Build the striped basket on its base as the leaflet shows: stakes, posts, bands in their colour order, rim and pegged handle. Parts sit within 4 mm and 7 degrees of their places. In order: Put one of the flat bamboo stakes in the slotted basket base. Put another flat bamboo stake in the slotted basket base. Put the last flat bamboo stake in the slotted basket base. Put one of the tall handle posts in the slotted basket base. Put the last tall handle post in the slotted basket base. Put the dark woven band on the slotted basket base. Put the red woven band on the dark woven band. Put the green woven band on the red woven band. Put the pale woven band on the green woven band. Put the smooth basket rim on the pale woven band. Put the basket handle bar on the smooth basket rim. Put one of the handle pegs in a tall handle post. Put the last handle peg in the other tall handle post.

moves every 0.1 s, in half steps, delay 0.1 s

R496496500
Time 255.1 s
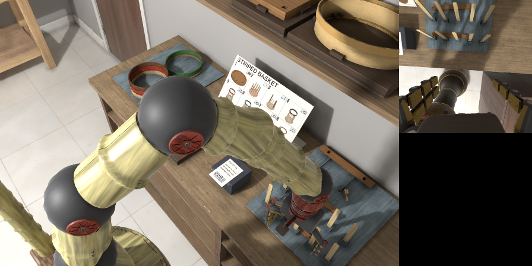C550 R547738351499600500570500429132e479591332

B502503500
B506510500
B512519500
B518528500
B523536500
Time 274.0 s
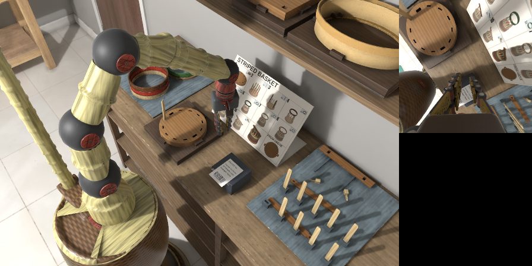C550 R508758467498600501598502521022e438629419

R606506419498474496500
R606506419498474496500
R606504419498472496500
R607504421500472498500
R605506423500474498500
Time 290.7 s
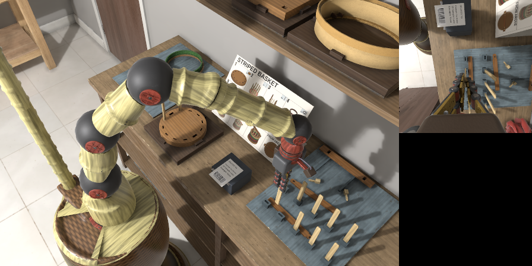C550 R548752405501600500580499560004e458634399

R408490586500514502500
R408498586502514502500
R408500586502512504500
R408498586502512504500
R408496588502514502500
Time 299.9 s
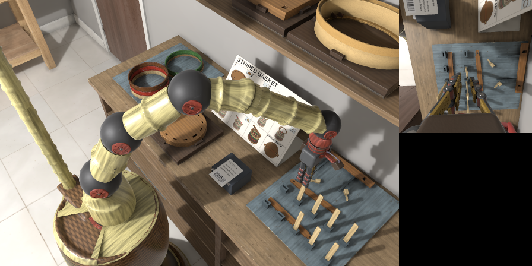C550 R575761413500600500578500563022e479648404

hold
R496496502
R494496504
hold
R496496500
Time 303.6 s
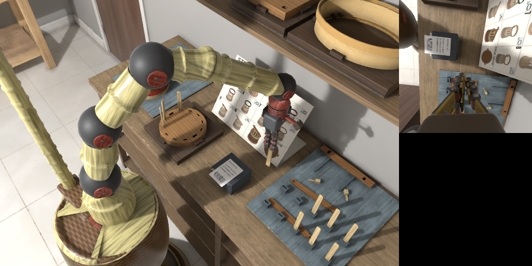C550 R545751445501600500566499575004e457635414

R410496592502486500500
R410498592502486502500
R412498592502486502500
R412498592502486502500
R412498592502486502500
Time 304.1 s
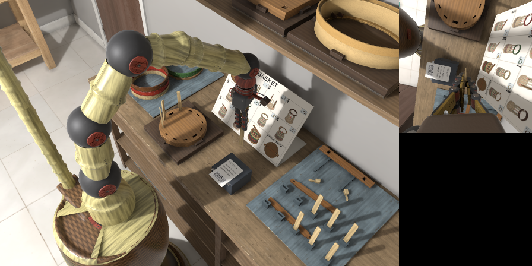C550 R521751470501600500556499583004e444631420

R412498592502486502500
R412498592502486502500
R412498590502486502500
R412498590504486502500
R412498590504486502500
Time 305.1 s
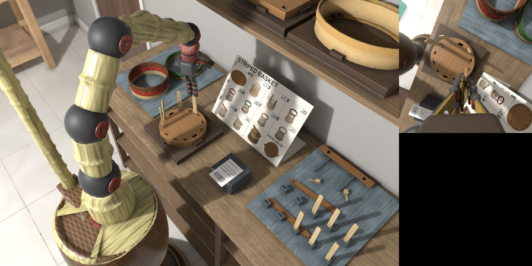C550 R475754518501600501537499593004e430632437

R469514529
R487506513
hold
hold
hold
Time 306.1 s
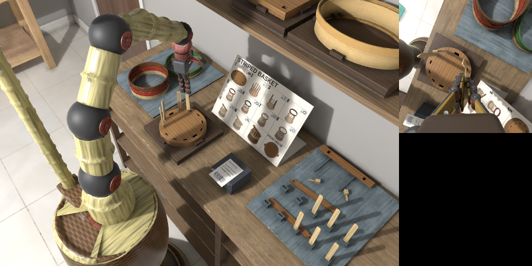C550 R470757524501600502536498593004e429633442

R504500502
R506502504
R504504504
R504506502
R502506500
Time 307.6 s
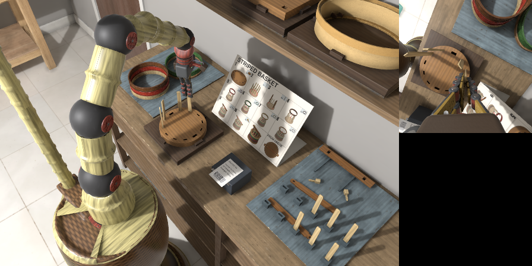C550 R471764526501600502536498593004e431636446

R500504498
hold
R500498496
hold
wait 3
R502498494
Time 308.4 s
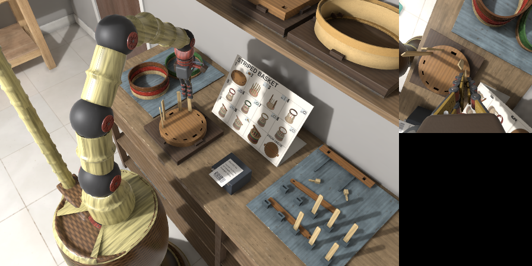C550 R471765526501600502536498593004e431637447

hold
hold
hold
R500496496500500500516
hold
hold
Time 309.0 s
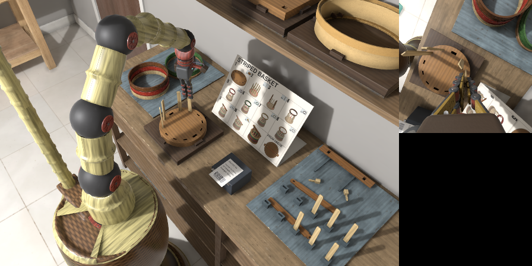C550 R471766525500600502536498593004e432637447

hold
hold
hold
hold
hold
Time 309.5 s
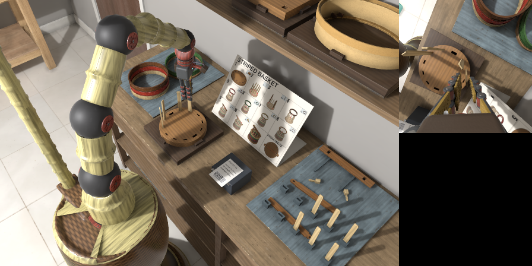C550 R471766525500600502536498593022e431637447

R500492496
R500478496
R500460496
R504442492
R515442475500502500500
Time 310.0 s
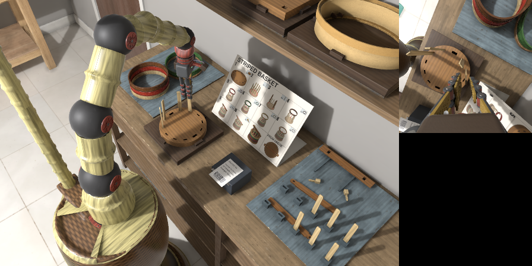C550 R471762525500600502536498593022e431635445

R538464444500506500500
R556490413498510500500
R567502397498512500500
R571504393500512500500
R571502391500510500500
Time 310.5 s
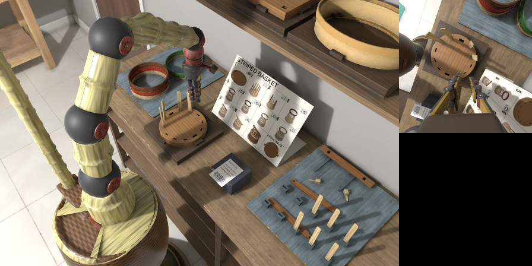C550 R482755509500600502542498591022e431631434

R571502389498510498500
R571504389496512498500
R571504391496512500500
R573504391498512500500
R573504389498512498500
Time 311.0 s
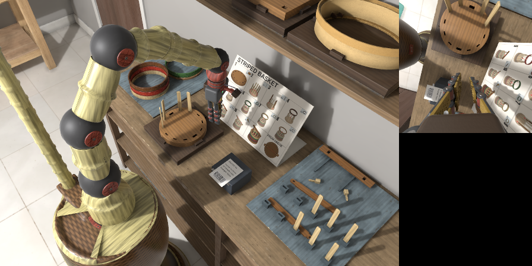C550 R502756480500600502551498586022e435629422

R571504389498510498500
R571502391498510498500
R573502391498512498500
R573504391496512498500
R571504391496512498500
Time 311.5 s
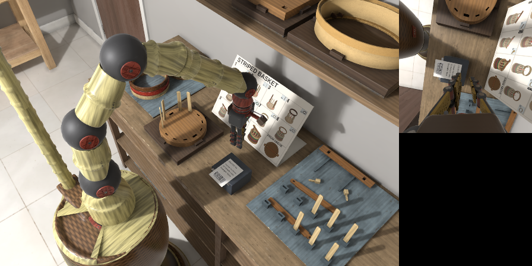C550 R521758451500600502560498580022e443630414

R571504391498512498500
R571502391498512498500
R569502391496512498500
R569504393496512498500
R569504393498510498500
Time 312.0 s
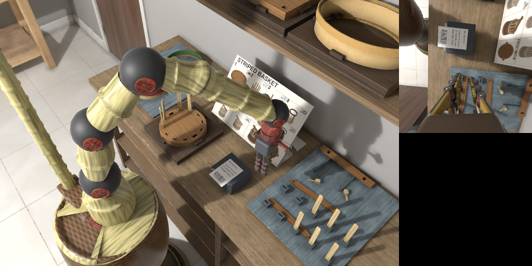C550 R541759422500600501568499573022e455633406

R569504391498510498500
R569502393498512498500
R566502399498512498500
R556502413496510498500
R539502438
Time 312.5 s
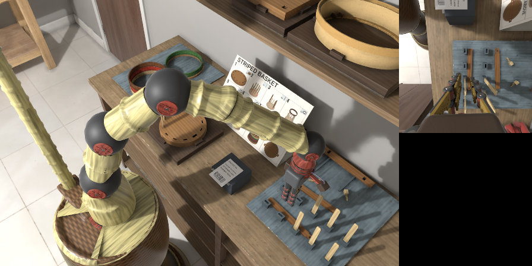C550 R560761393500600501576499565022e469641395

R522498465498504498500
R507496486
R500496496
hold
hold
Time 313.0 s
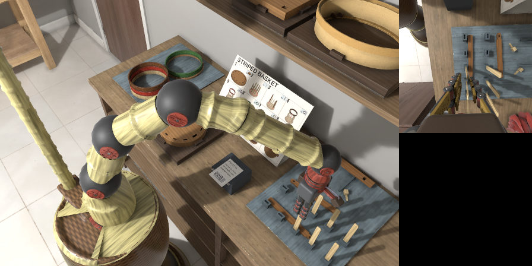C550 R567761384500600500578500563022e474644392

hold
hold
R496496502
R494496504
hold
hold
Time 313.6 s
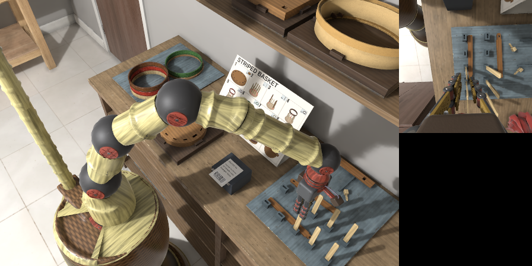C550 R566762384500600500578500563022e473644392

hold
R498508500
R496522502
R496534502
R498536500
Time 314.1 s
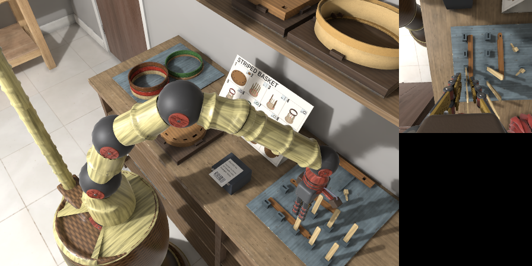C550 R566765385500600500578500563022e474645392

R498532500
R496524500500500500478
R496512500
hold
hold
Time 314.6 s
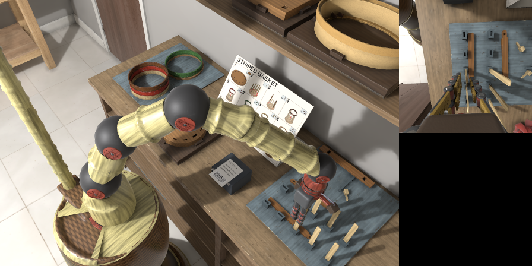C550 R566773385499600500578500563019e478648392

hold
hold
hold
hold
R496494500
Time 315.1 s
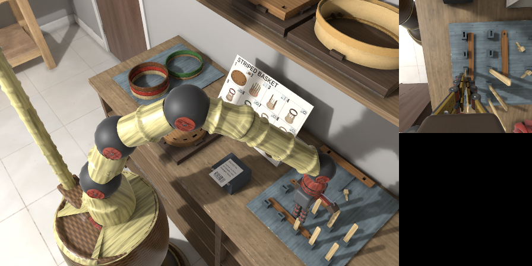C550 R566773385500600500578500563004e478648392

R496484500
R496470500
R498456500
R496446502
R486428509
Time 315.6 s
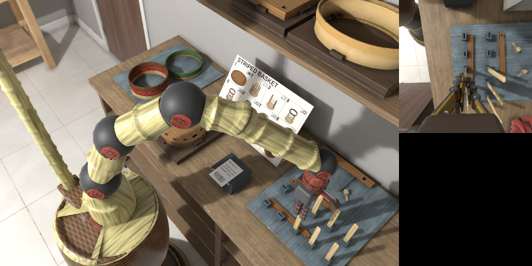C550 R566766385500600500578500563004e475646392

R473416523
R444432549
R419460574
R406484586
R404492590
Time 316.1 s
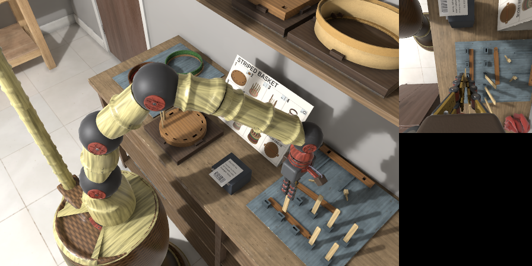C550 R553751397501600500578500563004e461636397

R404498590
R402498591
R402498591
R400498591
R402498591
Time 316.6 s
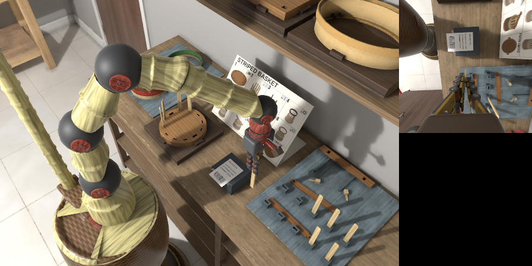C550 R524751424501600499578500563004e437627404

R402496591
R402498591500500504500
R400498591
R402498591
R402498591
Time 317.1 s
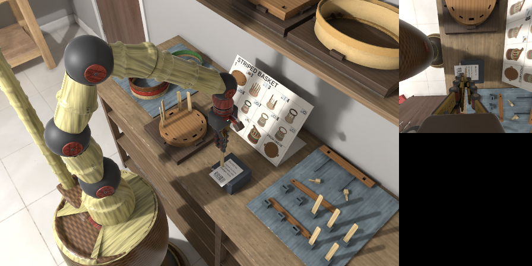C550 R501751446500600498578501563004e425624406

R402498591
R402498591
R402498593
R402498591
R404504588
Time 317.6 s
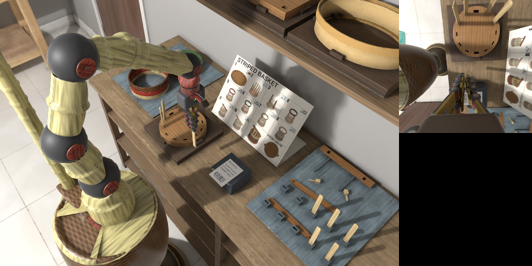C550 R472751473500600497578501563004e415623408

R406510586
R414516580
R425520569
R444520551
R463514530502500504500
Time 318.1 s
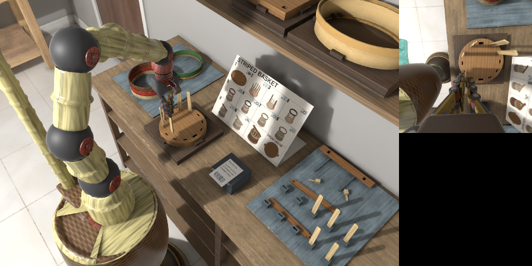C550 R452755491500600498578501563004e415624415

R483506513
hold
hold
hold
hold
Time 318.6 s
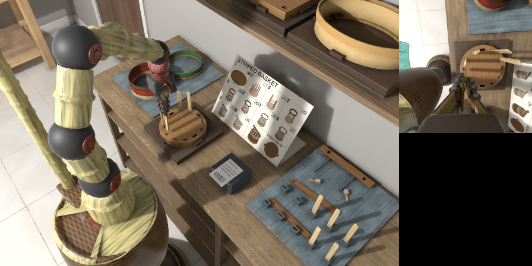C550 R448757494498600498578502563004e415625418

hold
R502496496
hold
R502498496
hold
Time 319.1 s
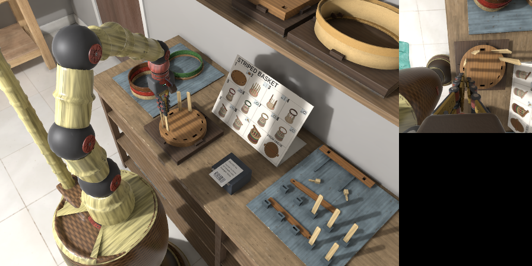C550 R448757494499600498578502563004e415625418

hold
Re502492508
hold
hold
R498498494
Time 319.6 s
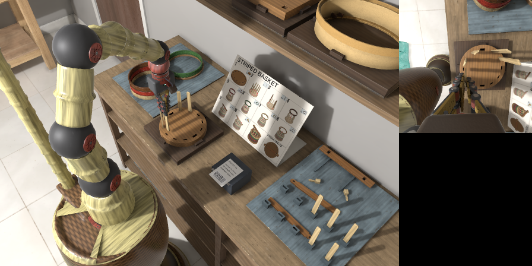C550 R449757494499600498578502563004e416625419

R496500492
R492502492
R492504492
R494504492
R496506494
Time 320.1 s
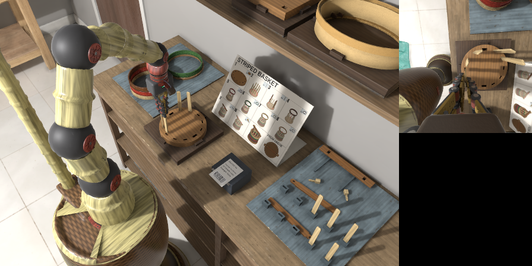C550 R447758493499600498578502563004e415625418

R498506496
R500508496
R500508496
R500510496
R500508498
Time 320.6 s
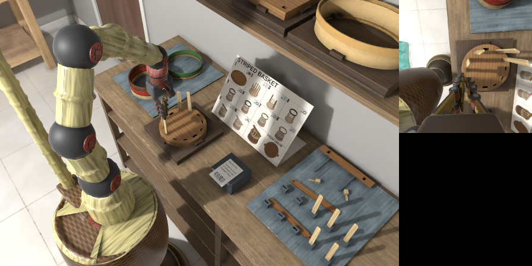C550 R447761493499600498578502563004e416625419

R500508498
R500508498
R500508496
R500508496
R500508496
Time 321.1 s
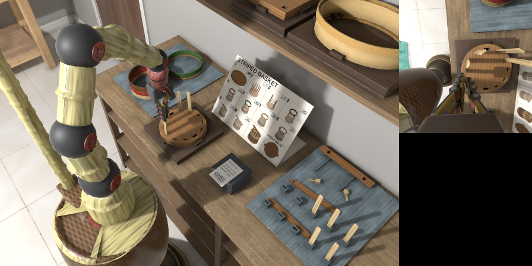C550 R447764493499600498578502563004e416626421

R500506498
hold
hold
hold
R500496496502500500516
hold
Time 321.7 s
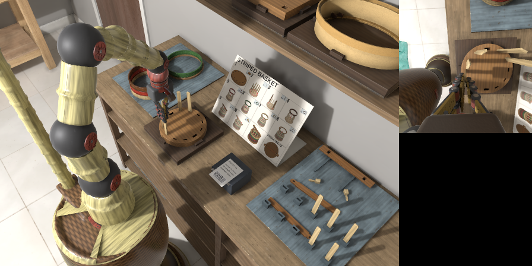C550 R447766493499600498578502563004e417627422

hold
hold
hold
hold
hold
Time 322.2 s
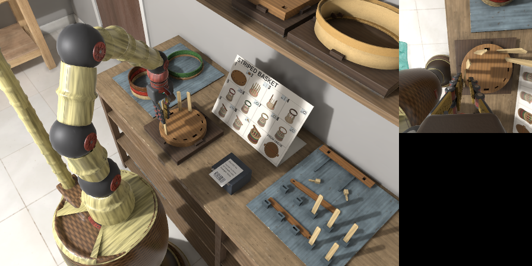C550 R447766493499600499578502563020e417626422

hold
R500488498
R500474498
R502456496
R506442492
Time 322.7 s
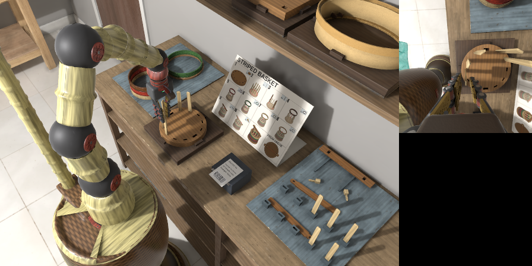C550 R447761493499600499578502563022e415625419

R529448477
R562474455
R589496438
R603504431
R605504427
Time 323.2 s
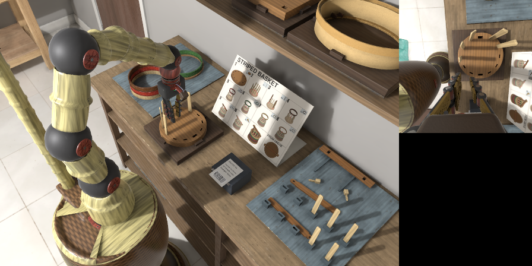C550 R461755483498600500578502563022e416624413

R605504425
R605504425498500496500
R607504425
R607504427
R607504425
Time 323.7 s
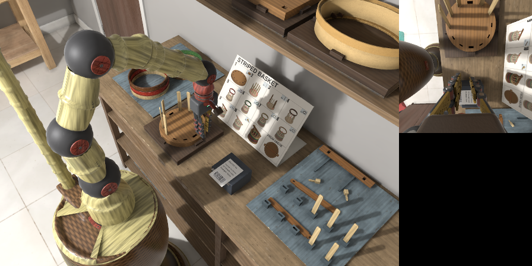C550 R490756464498600500578502563022e424625412

R607504425
R607504425
R605504425
R605504427
R605506427
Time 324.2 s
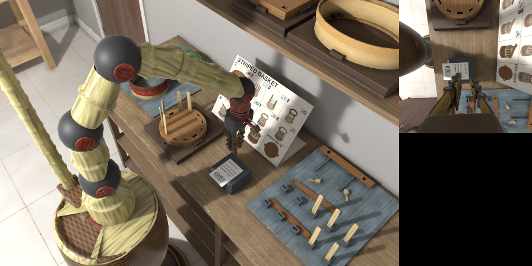C550 R519758445498600500578502563022e439628412

R605506427500500496500
R605504427
R603504427
R603506427
R603506429
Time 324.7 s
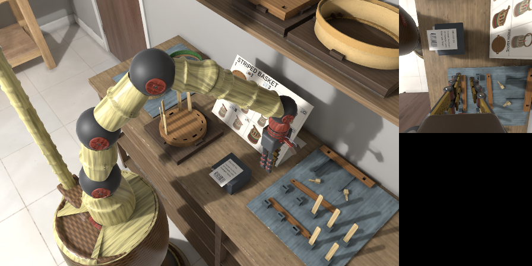C550 R550760424498600501578501563022e462637407

R605504429498500496500
R603504429
R599502431
R591504436
R576502449
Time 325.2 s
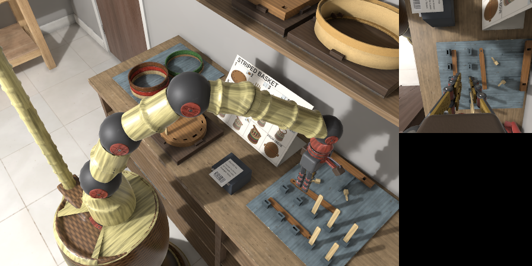C550 R576761407499600500578501563022e479648402

R551502466
R525498483
R506496494
hold
R496498500500500498500
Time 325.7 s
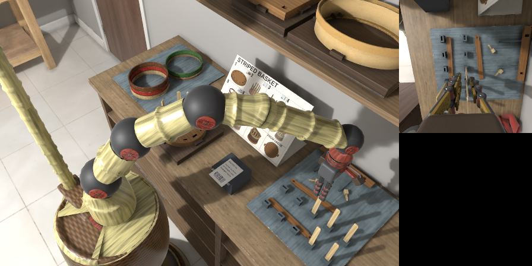C550 R586761400499600500578501563022e487655399

hold
hold
hold
hold
R496494502
hold
